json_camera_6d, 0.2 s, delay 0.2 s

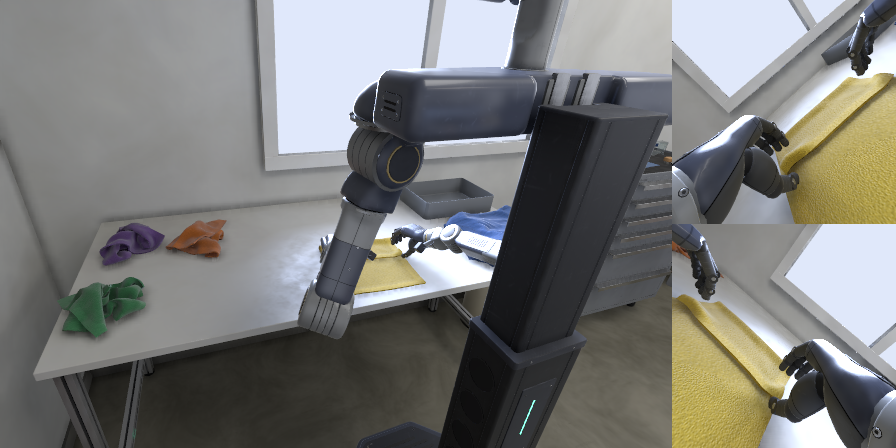R 221 84 1284, -31 60 74, -49 -77 41, 43, tips 15 18 124, 21 75 125, 4 75 126, -13 76 122, -27 78 109. L 5 109 1216, -4 57 82, -1 82 -57, 42, tips 15 -18 124, 21 -76 125, 4 -76 125, -12 -76 122, -27 -77 110. Base. Camera 1491, 4 -89 -46
{"right": {"position": [0.221, 0.084, 1.284], "rotation": [-0.814, 0.234, -0.531, -0.490, -0.768, 0.413], "gripper": 0.043, "thumb": [0.015, 0.018, 0.124], "index": [0.021, 0.075, 0.125], "middle": [0.004, 0.075, 0.126], "ring": [-0.013, 0.076, 0.122], "little": [-0.027, 0.078, 0.109]}, "left": {"position": [0.005, 0.109, 1.216], "rotation": [0.999, 0.032, 0.029, -0.010, 0.824, -0.567], "gripper": 0.042, "thumb": [0.015, -0.018, 0.124], "index": [0.021, -0.076, 0.125], "middle": [0.004, -0.076, 0.125], "ring": [-0.012, -0.076, 0.122], "little": [-0.027, -0.077, 0.110]}, "base": [0.000, 0.000, 0.000]}

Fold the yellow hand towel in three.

{"right": {"position": [0.237, 0.084, 1.240], "rotation": [-0.820, 0.231, -0.524, -0.515, -0.697, 0.498], "gripper": 0.043, "thumb": [0.015, 0.017, 0.124], "index": [0.021, 0.076, 0.126], "middle": [0.004, 0.075, 0.126], "ring": [-0.013, 0.076, 0.122], "little": [-0.027, 0.078, 0.109]}, "left": {"position": [0.021, 0.110, 1.171], "rotation": [0.999, 0.027, 0.042, 0.007, 0.759, -0.651], "gripper": 0.042, "thumb": [0.015, -0.018, 0.124], "index": [0.021, -0.075, 0.125], "middle": [0.004, -0.076, 0.125], "ring": [-0.012, -0.076, 0.121], "little": [-0.027, -0.078, 0.110]}, "base": [0.000, 0.000, 0.000]}
